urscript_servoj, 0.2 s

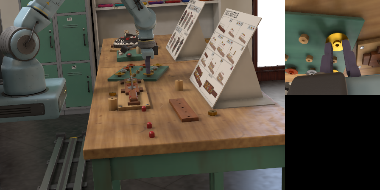R joints -32 40 -15 109 8 38 -4, 515 178 38, 0 0 -100, -1 -100 0, 17. Torso joints 506. Base. Camera 392 -1677 405, 5 97 -25, 100 -7 -6
servoj([-0.5646, 0.7028, -0.2643, 1.9061, 0.1440, 0.6667, -0.0694])
rq_move(195)
set_torso([0.506])
set_base([0.000, 0.000, 0.0000])

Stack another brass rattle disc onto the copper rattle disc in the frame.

servoj([-0.5598, 0.7045, -0.2623, 1.9096, 0.1464, 0.6592, -0.0722])
